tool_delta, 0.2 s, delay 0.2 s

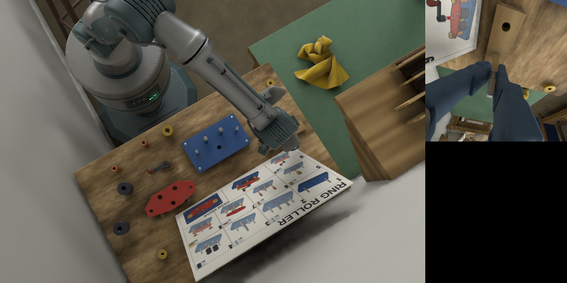R 218 966 207, 30 94 18, -51 0 86, 10. Camera 1033, 0 98 18, 100 0 0

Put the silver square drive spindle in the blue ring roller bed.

R499503467504499510490
